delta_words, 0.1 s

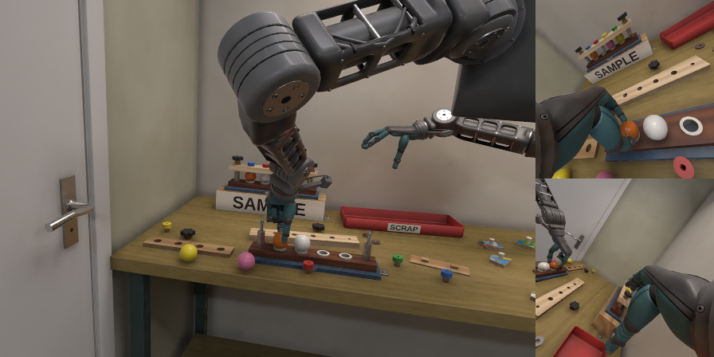R 376 166 1176, -50 87 0, -87 -50 2, 96, tips 15 -12 123, 21 106 124, 4 106 125, -13 107 122. L 57 334 869, 1 100 0, 18 0 -98, 19, tips 16 -24 124, 15 -70 125, 6 -45 64, -10 -43 56. Base. Camera 1263, 1 22 98, 100 -6 0

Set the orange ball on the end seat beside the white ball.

R right 0 L left 4 down 5 away 4 close 14t500491498i501508498m500500500r500500500 B500500500
